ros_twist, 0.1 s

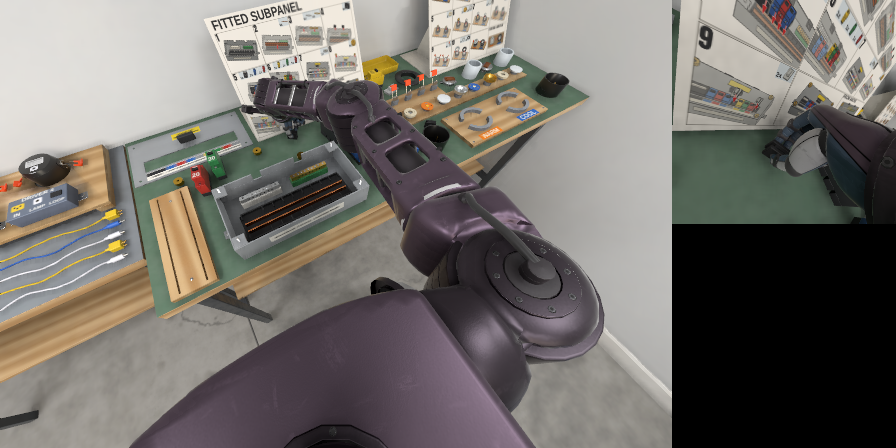R 690 -207 872, 0 0 -100, 73 -68 0, 9, tips 13 28 104, 20 49 105, 5 50 105, -8 34 52, -17 33 48. Base. Camera 108 -34 1365, 41 -23 -88, -50 -87 0

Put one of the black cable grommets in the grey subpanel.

twist: {linear: {x: 0.000, y: 0.000, z: 0.100}, angular: {x: 0.00, y: 0.00, z: 0.00}}
gripper: {position: 0.000}
thumb: {thumb_x: 0.000, thumb_y: 0.000, thumb_z: 0.000}
index: {index_x: 0.000, index_y: 0.000, index_z: 0.000}
middle: {middle_x: 0.000, middle_y: 0.000, middle_z: 0.000}
ring: {ring_x: 0.000, ring_y: 0.000, ring_z: 0.000}
little: {little_x: 0.000, little_y: 0.000, little_z: 0.000}
cmd_vel: {linear: {x: 0.000, y: 0.000}, angular: {z: 0.00}}
